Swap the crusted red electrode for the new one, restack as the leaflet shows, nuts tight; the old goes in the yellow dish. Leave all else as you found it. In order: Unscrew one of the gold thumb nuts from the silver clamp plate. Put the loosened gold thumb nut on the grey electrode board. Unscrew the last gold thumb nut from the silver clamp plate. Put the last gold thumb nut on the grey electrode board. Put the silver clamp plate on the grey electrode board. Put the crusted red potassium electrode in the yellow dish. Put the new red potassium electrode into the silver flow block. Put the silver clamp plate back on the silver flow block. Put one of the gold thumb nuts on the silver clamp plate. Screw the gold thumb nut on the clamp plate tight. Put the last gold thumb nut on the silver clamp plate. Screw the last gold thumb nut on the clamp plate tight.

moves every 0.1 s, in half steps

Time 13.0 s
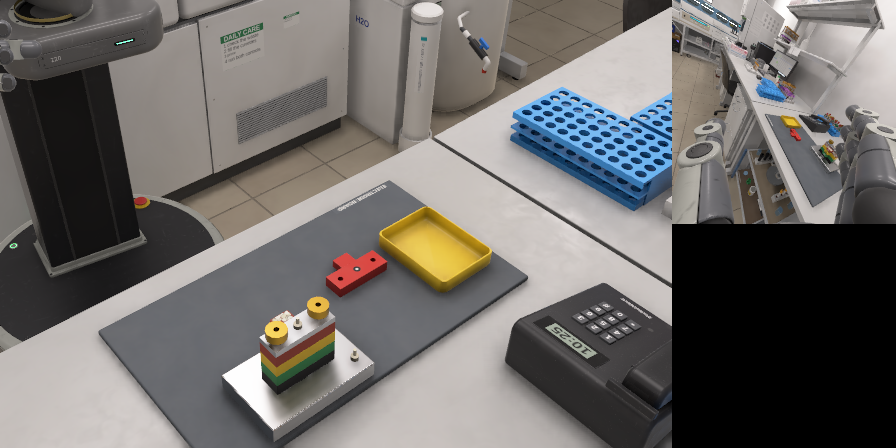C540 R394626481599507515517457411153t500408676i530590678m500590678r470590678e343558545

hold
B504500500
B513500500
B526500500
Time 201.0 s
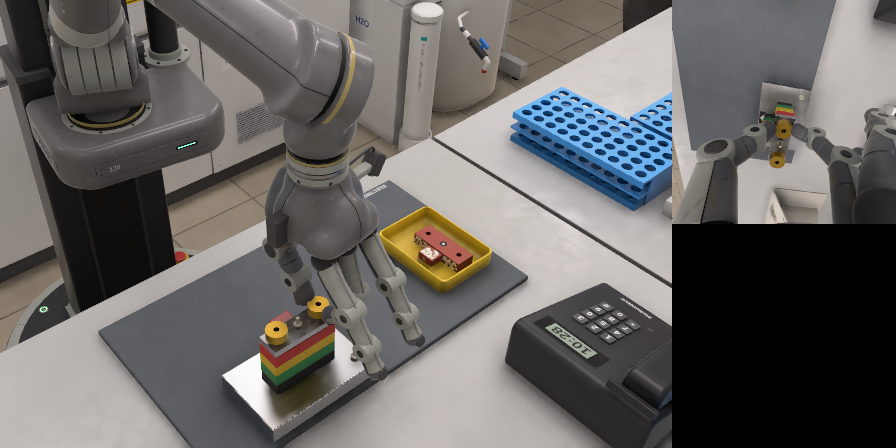C540 R493661408500600499567499426018t500478675i530608670m500519677r470607670e424585479

R500498500500598500500i500493504r500495503
R500498500500598500500i500493504r500494503
R500498500500598498500e507496507
R500498500500596498500t500511496i500495502m500484494r500495502
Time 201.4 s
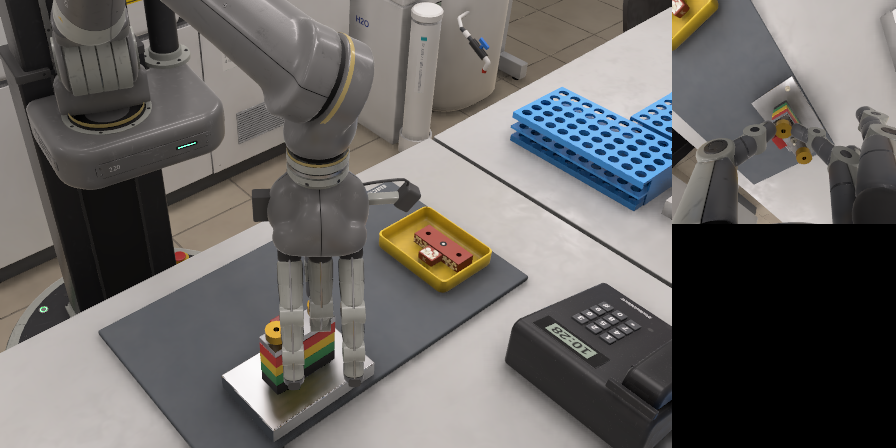C540 R493661408500600499499499400019t500477675i530601674m500519677r470601674e427584482

R500498500500584500500t500509497i500496502m500486495r500495502
R500498500500562500500t500507498i500498501m500490497r500497501
R500498500500510500500t500502499i500501500m500496499r500501500
R500498500500458500500t500499500i500503499m500501500r500503499
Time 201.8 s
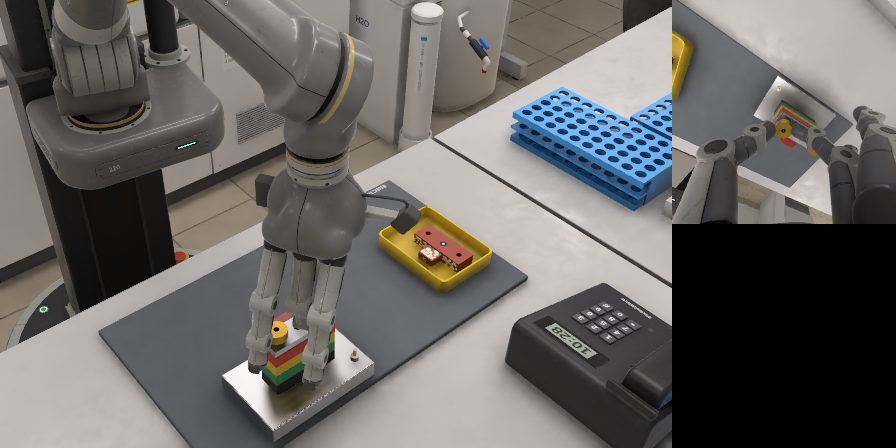C540 R493660408500600499468500405020t500477675i530598675m500520677r470598675e428583483

R500500500500424500500t500498500i500502499m500502500
R500500500500406500500t500497500m500503500
R498500500500402500500t500497500e483506486
R500500500500402500500
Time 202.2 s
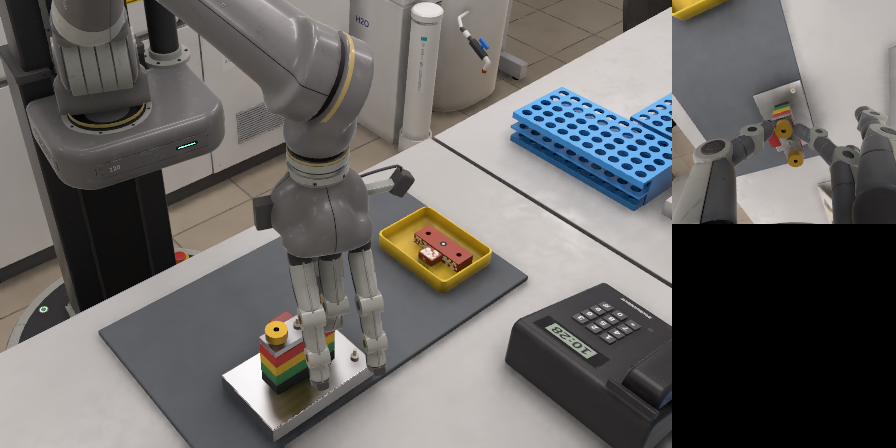C540 R493660408501600500541499409026t500474675i530600674m500523677r470600674e426584481

R498500500500402500500i500506497m500502500r500506497
R500500500500402502500t500499500i500515491m500503500r500515491
R500500500500400502500t500504501i500523483m500496501r500523483
R500500500500402500500i500518486m500496501r500518486
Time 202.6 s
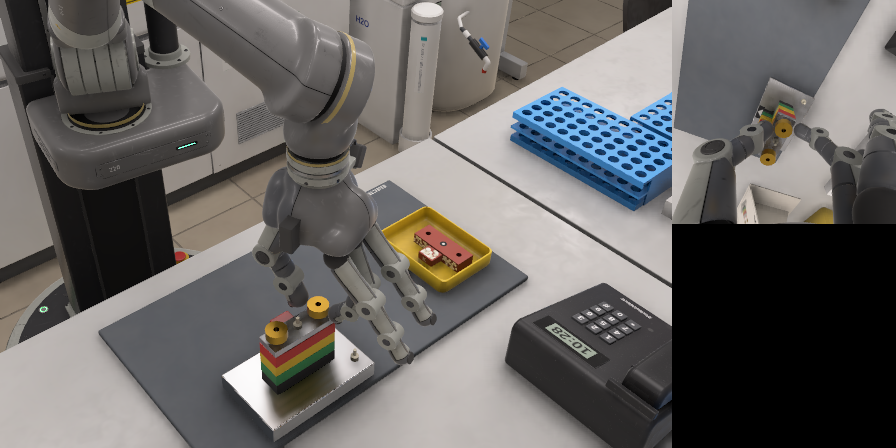C540 R493660408500600500593500462025t500474676i530618663m500523678r470618663e424585478

R500500500500406500500
R500500500498418500500t500502499m500497499r500504497e487506487
R500502500500448500500t500505498i500498502m500491497r500498502
R500500500500500500500t500510496i500493506m500485494r500493506
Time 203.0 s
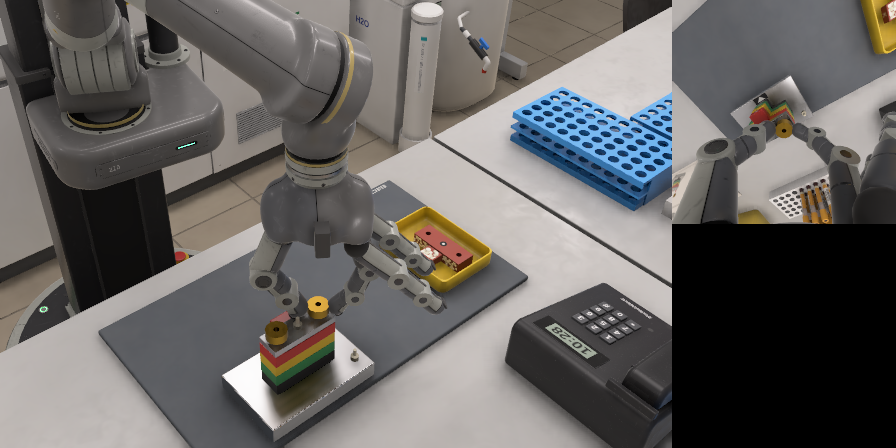C540 R493661408501600500599499510020t500477676i530623658m500520678r470623658e421586476

R500500500500546500500t500512495m500481492
R500498500500578500500i500492506m500481492r500492506
R500498500500594500500t500513496i500492506m500481493r500492506
R500498500500598500500i500492506r500492506
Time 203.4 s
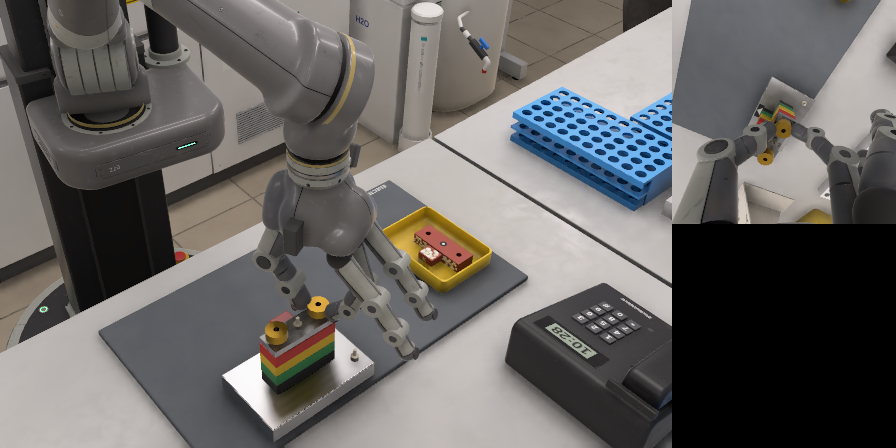C540 R493661408500600499588499452018t500478675i530613666m500519677r470613666e423585478

R500498500500598500500i500492505r500492505
R500498500500598500500i500492505r500492505
R500498500500598500500t500511496i500492505m500483493r500492505e507494507
R500498500500598498500t500510496i500492504m500484494r500492505
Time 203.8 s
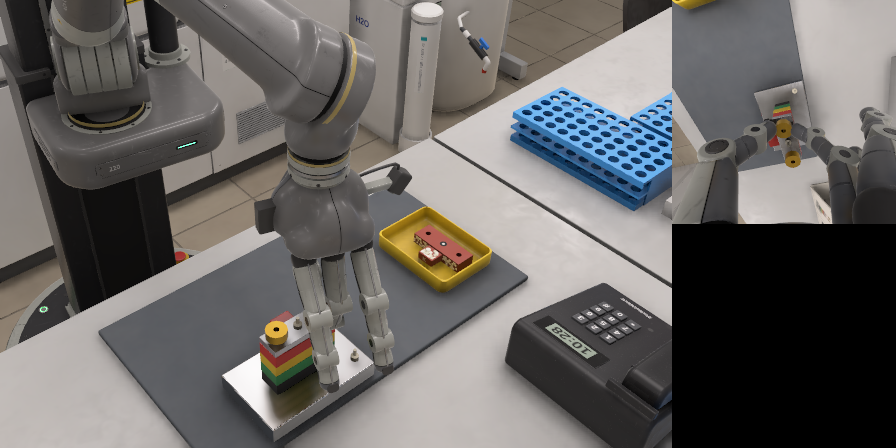C540 R493661408500600500530500405018t500478676i530604672m500519678r470604672e426584480

R500500500500600498500m500485494r500493504
R500498500500592500500t500509497i500496502m500486495r500496502
R500498500500574500500i500495502
R500498500500550500500r500498500
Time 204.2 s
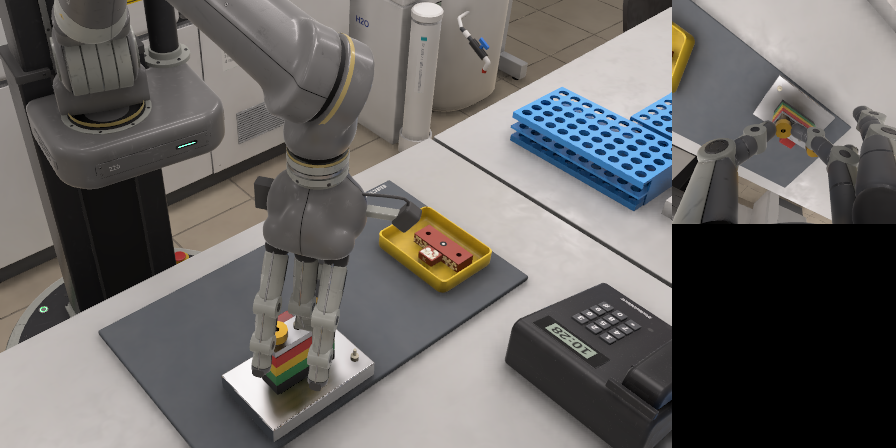C540 R493661408500600499468500405018t500477676i530597675m500519678r470598675e428583483

R500498500500524500500
R500500500m500486495r500497501
hold
hold
R500498500500474500500t500505498m500493497
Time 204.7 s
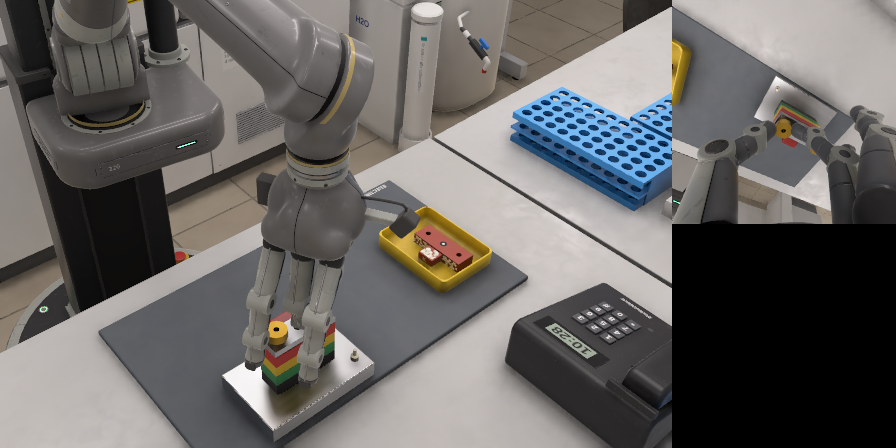C540 R493661408500600500463500407018t500477676i530595676m500519678r470595676e429583483

R500498500500446500500t500501500m500499500r500501499
R500500500500424500500t500499500m500501500
R500500500500410500500t500497500m500502500e485506487
R500500500500404500500t500496500m500503500r500501500
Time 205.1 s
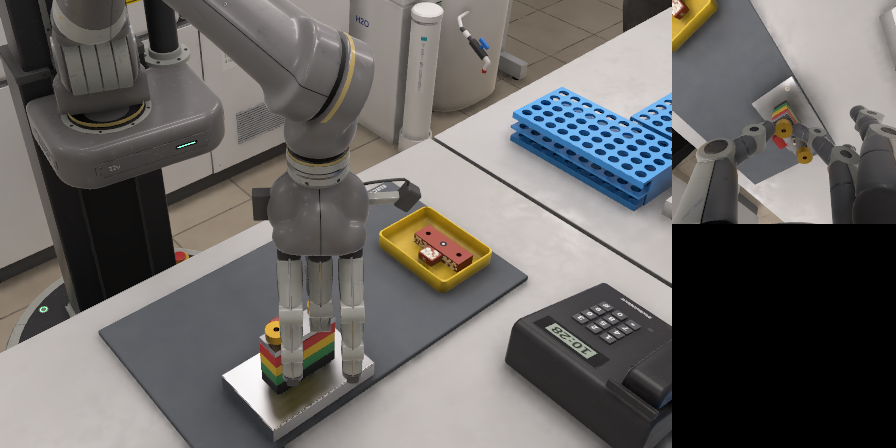C540 R493660408500600499516499401023t500475676i530595676m500521678r470596675e426583481

R500500500500402500500t500495500i500507497m500505500r500507497
R500500500500400500500i500518490r500517491
R500500500500400500500t500498500i500520488r500520488
R500500500500402500500t500505500i500523484m500494500r500521485
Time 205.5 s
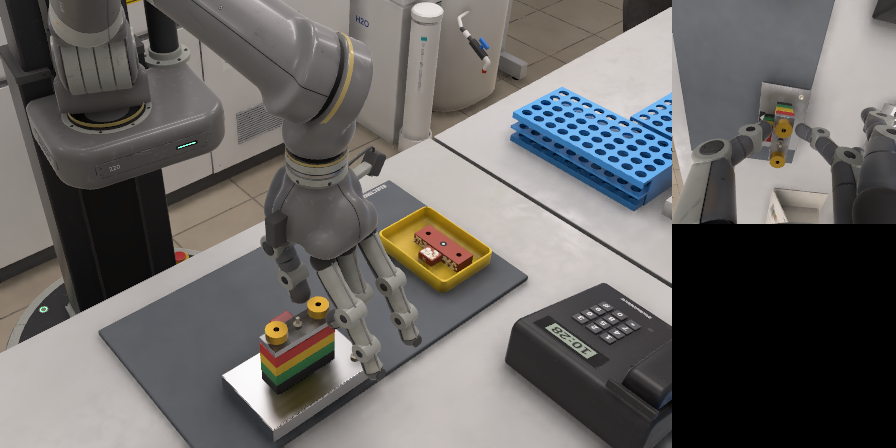C540 R493660408501600500574499432031t500471676i530606671m500526678r470607670e424584479

R500500500500402502500m500494500e487508487
R500500500500408502500t500505500m500494500
R500500500500422500500t500502499i500502498m500497499
R500500500500452500500t500506498i500499501m500491497r500498501
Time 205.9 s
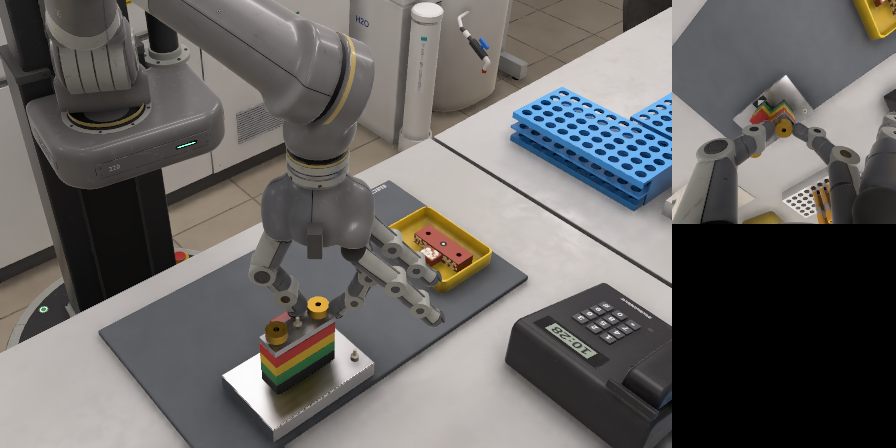C540 R493660408501600500600499504022t500476676i530624657m500521679r470624658e422586477

R500500500500504500500t500510496i500495504m500483493r500493506
R500500500500552500500t500513495i500493506m500479491r500492506
R498498500500582500500i500493506m500480492r500492506
R498498500500594500500t500512496i500492506r500492506
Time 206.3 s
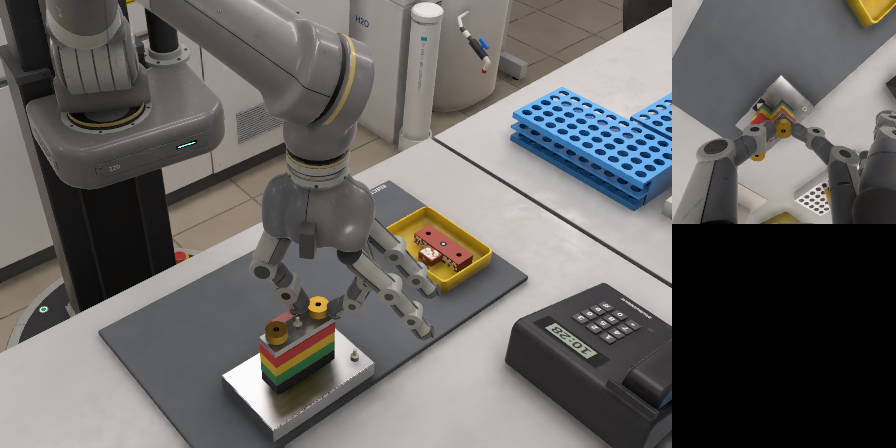C540 R493661408500600500597499476018t500478675i530618662m500519677r470616664e423585478

R500498500500598500500i500492506r500492505e507496509
R500498500500598500500i500492506r500492505
R500498500500598500500i500492505r500492505
R500498502500598500500i500495503r500492505
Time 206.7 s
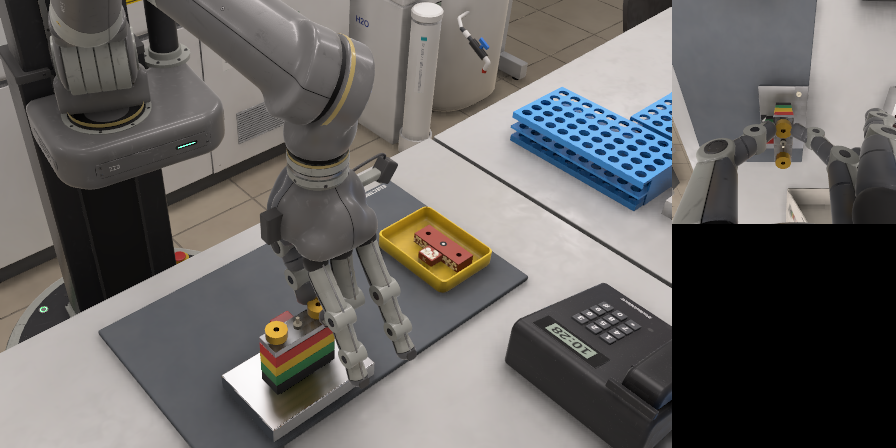C540 R493661408500600500554500416018t500477675i530609670m500518677r470607670e425584480

R500498502500598498500r500492505
R500498500500598498500i500496502r500491504
R500498500500592500500t500507498i500498501m500489496r500497501
R500498500500578500500t500501500i500501500m500499500r500504498e506500503
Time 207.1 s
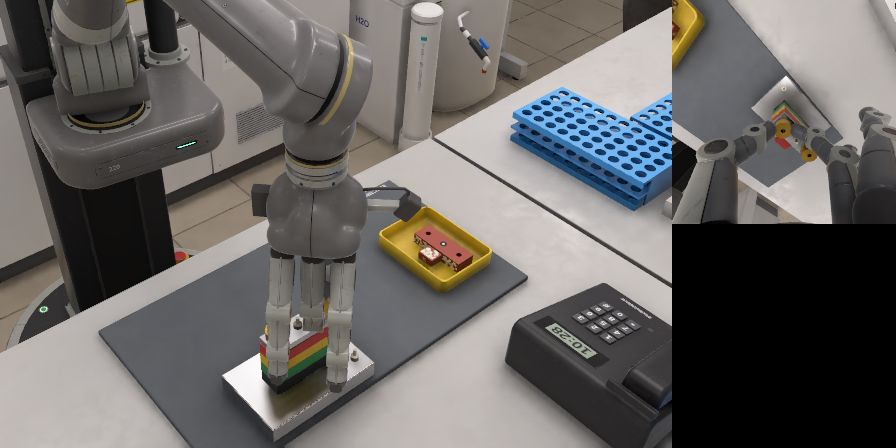C540 R493661408500600500483500401018t500477675i530604672m500518677r470597675e428583483

R500498502500542500500t500499500i500502499m500501500r500507497
R500498500500488500500t500497500m500502500
R500500500500442500500t500496500m500503500
R500500500500416500500m500503500
